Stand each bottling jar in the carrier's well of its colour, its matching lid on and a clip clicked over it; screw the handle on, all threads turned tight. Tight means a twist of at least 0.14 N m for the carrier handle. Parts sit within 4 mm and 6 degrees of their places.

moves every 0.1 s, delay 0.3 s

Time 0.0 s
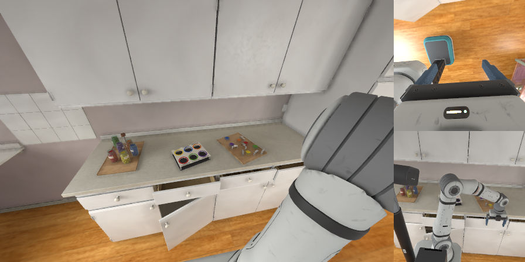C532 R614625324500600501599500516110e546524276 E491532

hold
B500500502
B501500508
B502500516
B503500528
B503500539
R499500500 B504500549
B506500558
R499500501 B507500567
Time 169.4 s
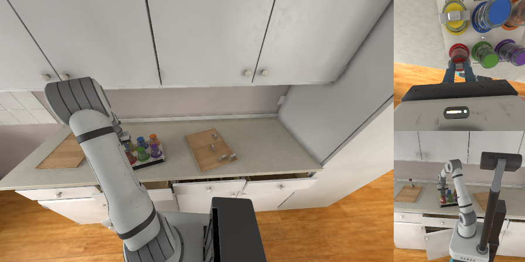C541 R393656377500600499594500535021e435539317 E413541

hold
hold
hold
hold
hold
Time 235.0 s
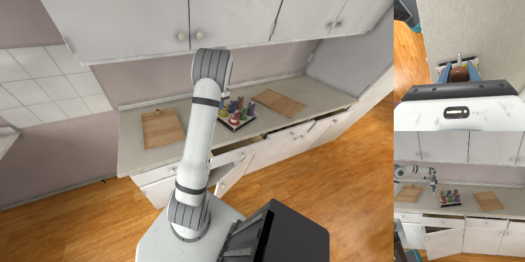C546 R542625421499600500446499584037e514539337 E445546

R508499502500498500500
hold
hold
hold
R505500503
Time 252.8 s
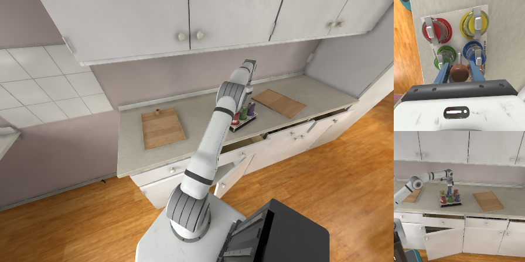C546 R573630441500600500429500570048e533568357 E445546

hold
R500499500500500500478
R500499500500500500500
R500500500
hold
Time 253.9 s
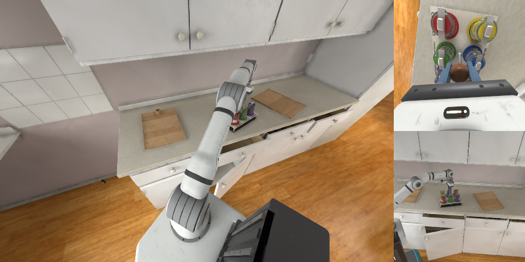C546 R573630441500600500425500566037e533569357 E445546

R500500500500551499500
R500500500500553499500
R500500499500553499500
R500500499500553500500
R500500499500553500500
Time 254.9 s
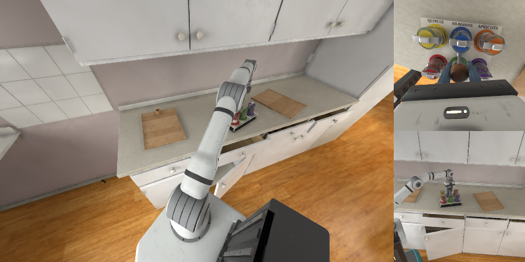C546 R573630441500600500586500550037e533568357 E445546

R499500499500554499500
R499500498500554499500
R499500498499553499500
R499500498499553499500
R499500499499553499500
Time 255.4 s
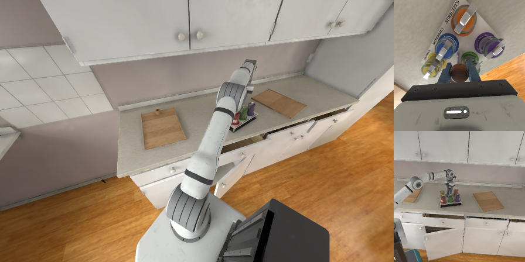C546 R573630441499600501589501454037e533568357 E445546

R499500499499553499500
R499500499499553499500
R499500499499553499500
R498500499499553499500
R498500499499553500500
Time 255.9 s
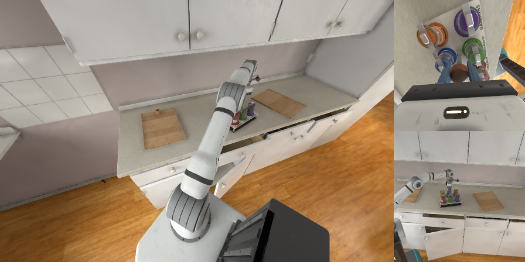C546 R573630441499600501519501402037e533568357 E445546

R498500499499553500500
R498500499499553500500
R498500500499553500500
R499500500499553500500
R499500500500549500500
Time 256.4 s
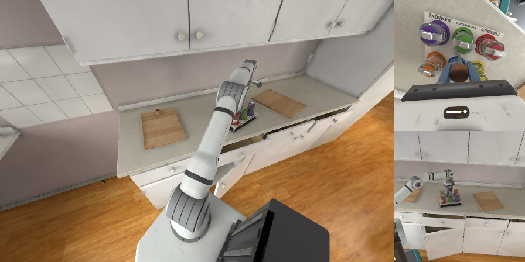C546 R573630441500600501428501431037e533568357 E445546

R499500500500543500500
R499500500500531500500
R499500500500514500500
hold
hold
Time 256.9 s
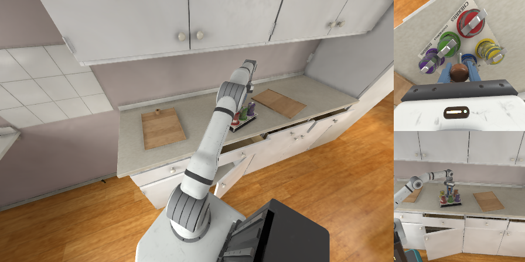C546 R573631441500600500401500512037e533568357 E445546

R499500500500500500511
hold
hold
R500500500
R501500500500497500500
R501500500500484500500
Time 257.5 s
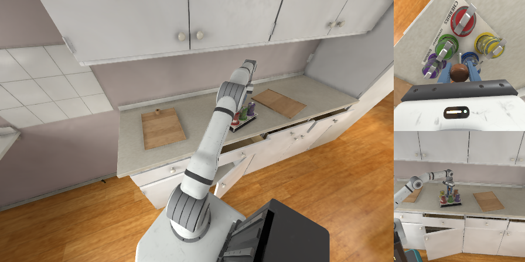C546 R573631441500600500402500519048e533568357 E445546

R500500500500470500500
R500499500500458500500
R500499500500450501500
R500500500500447501500
R500500500500447500500
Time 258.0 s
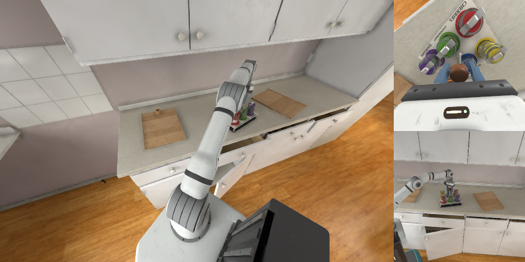C546 R573631441500600500402500478048e533568357 E445546

R500499500500447500500
R499499500500447500500
R500501500500447501500
R500500500500447501500
R500500500500447500500
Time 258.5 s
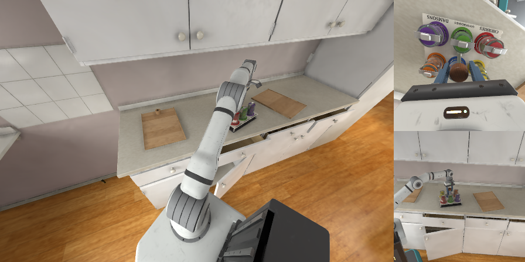C546 R573630441500600500456500410048e533568357 E445546

R500499500500447500500
R500500499500447500500
R500500500499447500500
R500500500499447500500
R500500500500447501500
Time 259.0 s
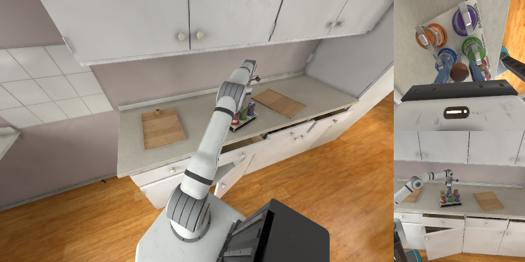C546 R573630441500600500552500415048e533568357 E445546

R500499500500447501500
R500499500500447500500
R499500500500447500500
R500500500500447500500
R501500500500447501500
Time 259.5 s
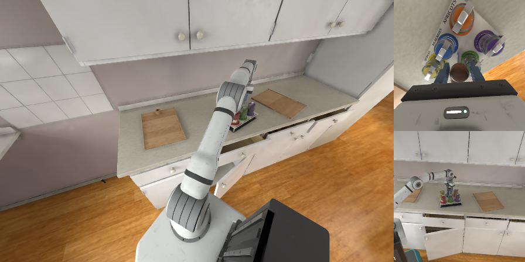C546 R573630441500600500600500508048e533568357 E445546

R500500500500447501500
R500500500500447500500
R500499500500447500500
R500500500500447500500
R500500500500447500500
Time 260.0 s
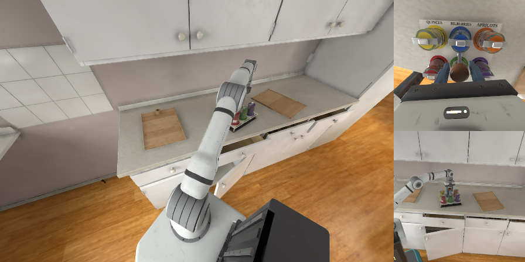C546 R573630441500600500547500588048e533568357 E445546

R499499499500447500500
R499499500500448501500
R500500500500454501500
R501501500500463500500
R500500500500478500500
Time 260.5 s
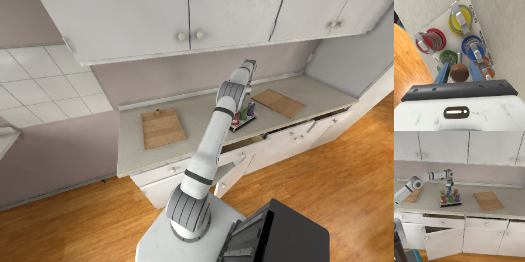C546 R573630441500600500461500592048e533568357 E445546

hold
R500500500
R500499500500500500478
hold
R500500500
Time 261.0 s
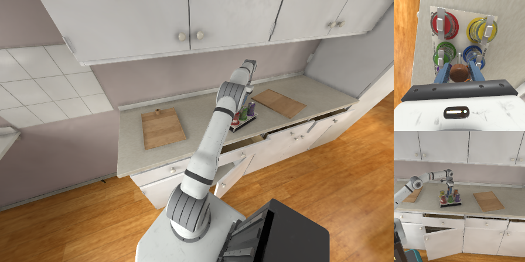C546 R573631441500600500424500565048e533568357 E445546

hold
hold
hold
R500500500500503500500
R500500500500516500500
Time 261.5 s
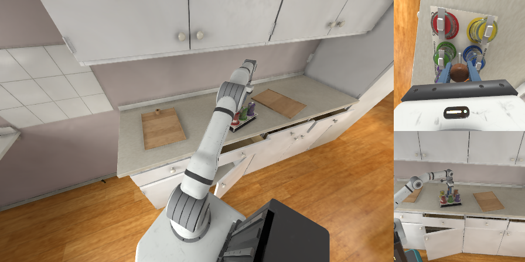C546 R573630441500600500424500565037e533568357 E445546

R500500500500531500500
R500500500500542499500
R500500500500549499500
R500500500500552499500
R500500500500553500500
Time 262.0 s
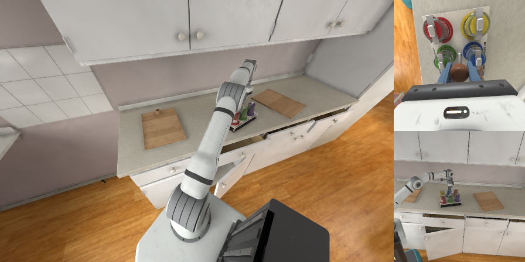C546 R573630441500600500465500594037e533568357 E445546

R500500499500553500500
R500500499500553499500
R500500499500554499500
R500500499500554500500
R500500499500553500500
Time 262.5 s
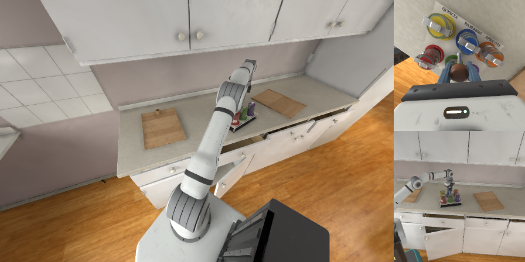C546 R573630441500600500551500586037e533568357 E445546

R500500499500553499500
R500500499500553499500
R500500498500553499500
R499500498500553499500
R499500498500553499500
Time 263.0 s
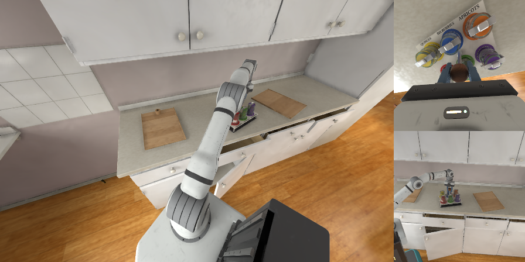C546 R573630441499600500600501493037e533569357 E445546

R499500498499553499500
R499500498499553499500
R499500498499553499500
R499500499499553499500
R498500499499553499500
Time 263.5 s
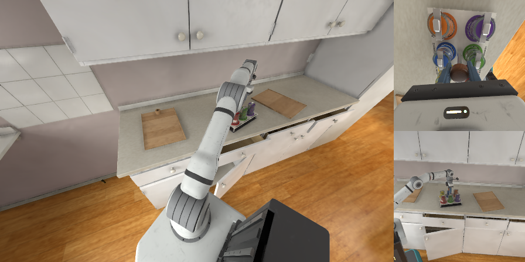C546 R573630441499600501556501417037e533568357 E445546

R498500499499553499500
R498500499499553500500
R498500499499553500500
R498500499499553500500
R498500500499553500500
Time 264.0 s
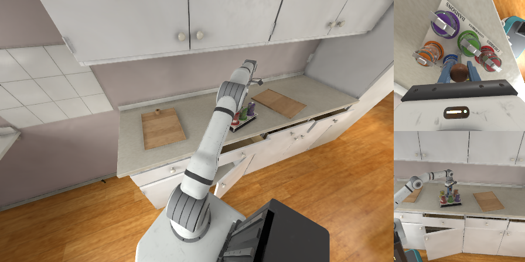C546 R573631441500600501461501408037e533568357 E445546

R498500500499553500500
R498500500500552500500
R499500500500547500500
R499500500500538500500
R499500500500522500500
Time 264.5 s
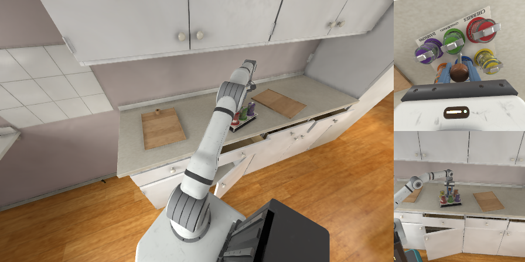C546 R573631441500600500400500491037e533568357 E445546

hold
R499500500500501500500
hold
R499500500500500500511
hold
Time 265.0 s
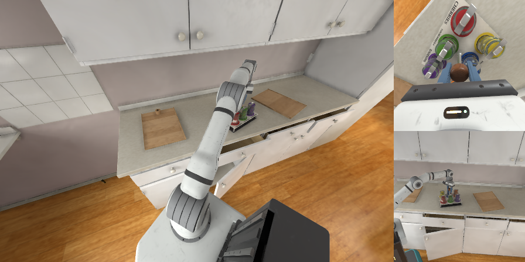C546 R573631441500600500402500519037e533568357 E445546

hold
hold
R501500500500497500500
R501500500500485500500
R500500500500470500500
R500499500500459501500
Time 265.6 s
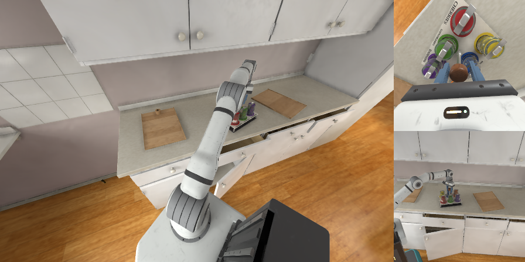C546 R573631441500600500402500517048e533568357 E445546

R500499500500452501500
R500500500500449500500
R500500500500448500500
R499500500500448500500
R500500500500449501500
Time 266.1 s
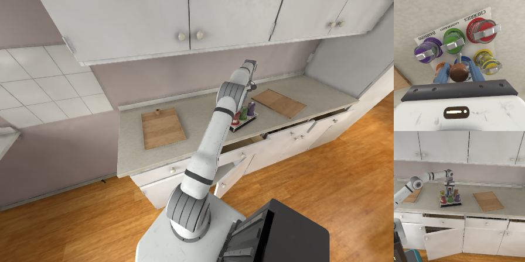C546 R573631441500600500423500436048e533568357 E445546

R500499500500449501500
R500500500500448500500
R500500500500448500500
R500499500499448500500
R500500500499449500500
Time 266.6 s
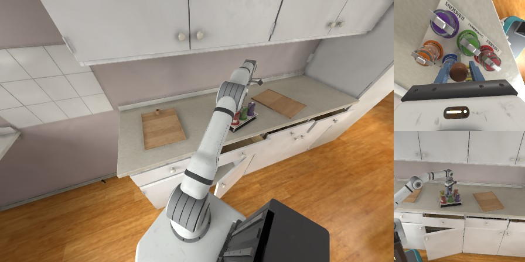C546 R573631441500600500500500400048e533568357 E445546

R500500500500449501500
R500499499500448501500
R500499499500449500500
R500500500500455500500
R500500501500463500500
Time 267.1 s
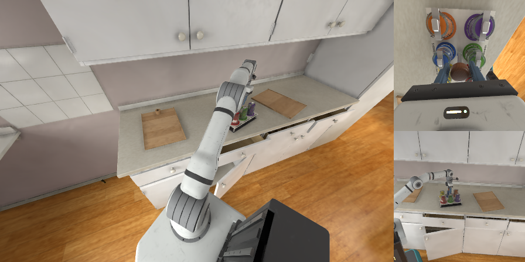C546 R573630441500600500588500452048e533568357 E445546

R500500500500479500500
R500500500500493500500
hold
R500500500500500500478
R500500500
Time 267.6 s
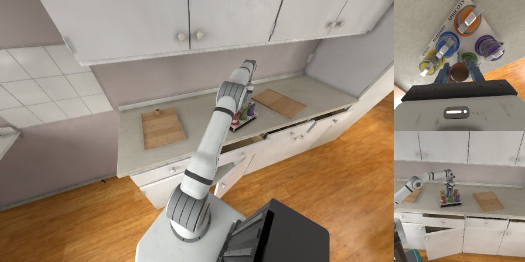C546 R573630441500600500600500494048e533568357 E445546

hold
hold
hold
hold
R499500500500503500500
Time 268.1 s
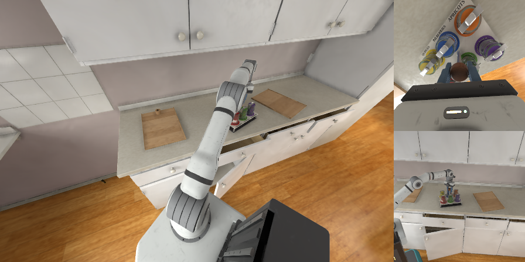C546 R573630441500600500600500494037e533568357 E445546

R499500500500515500500
R499500500500529500500
R499500500500541500500
R499500500500549500500
R499500500500551500500
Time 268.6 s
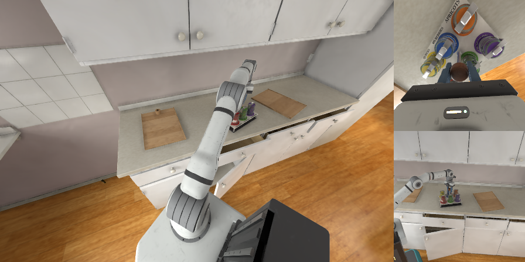C546 R573630441500600500594500465037e533568357 E445546

R500500500500551500500
R500500500500551500500
R500500500500552499500
R500500500500552499500
R500500499500551499500
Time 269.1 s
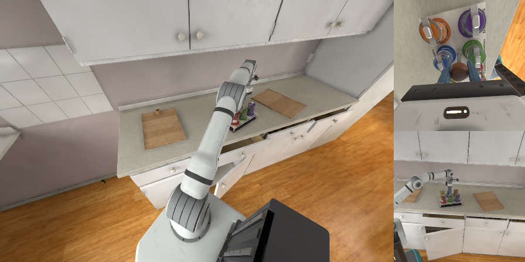C546 R573630441500600500525500403037e533568357 E445546

R500500499500551500500
R500500499500552500500
R500500499500552500500
R500500499500551500500
R500500499500546500500
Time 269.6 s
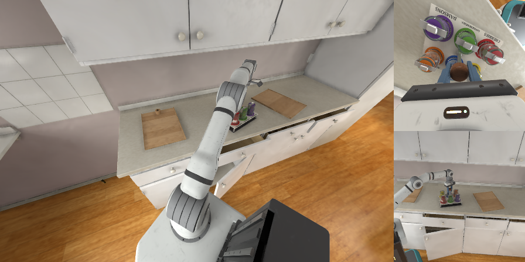C546 R573631441500600500434500425037e533568357 E445546

R499500499500538500500
R499500499500523500500
hold
R499500499499503500500
hold
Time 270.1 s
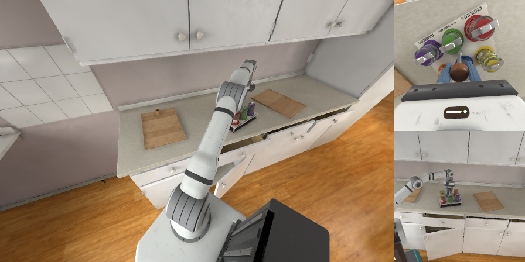C546 R573631441500600500403500476037e533568357 E445546

hold
R499500500500501500517
hold
hold
hold
hold
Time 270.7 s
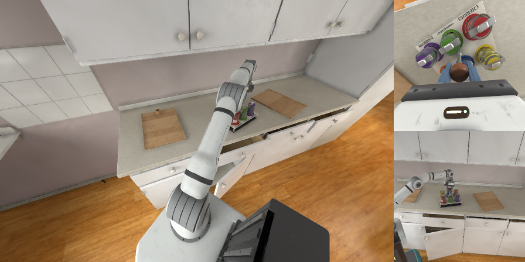C546 R573631441500600500402500478041e533569357 E445546

hold
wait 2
R500491499
R500480499
R500466500
R499459498
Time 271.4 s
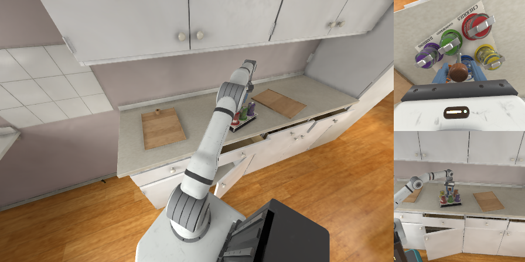C546 R573630441500600500402500479054e533569357 E445546

R494464489
R489473477
R484481467
R482488463
R485494470
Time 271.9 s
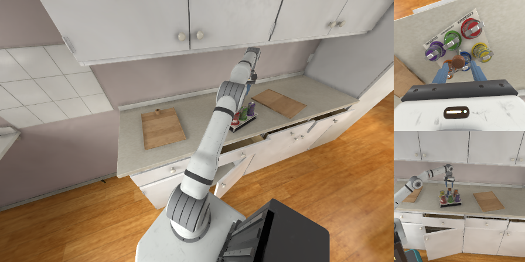C546 R571613437500600500402500479054e531560352 E445546

R491497481
R496499492
hold
hold
hold
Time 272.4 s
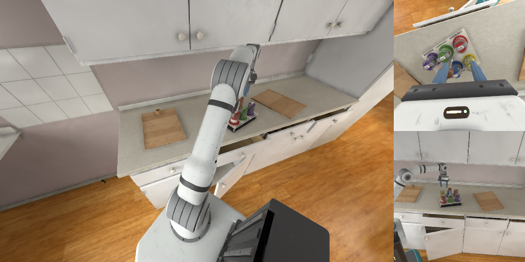C546 R565608423500600500402500479054e524543339 E445546

hold
hold
hold
hold
hold
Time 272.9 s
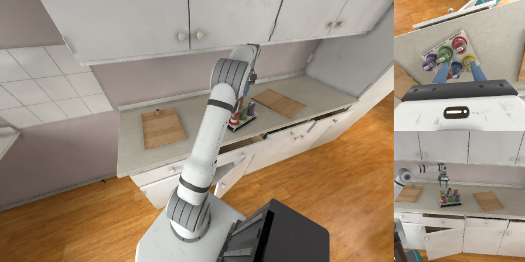C546 R564608423500600500402500479054e524543339 E445546

hold
hold
hold
hold
hold
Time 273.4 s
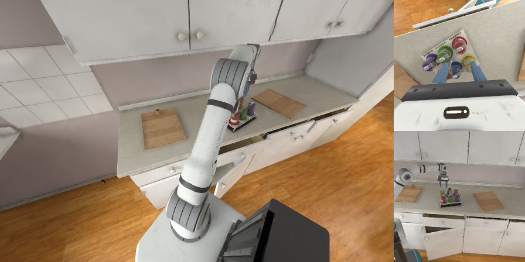C546 R564608423500600500402500479054e524543339 E445546

done
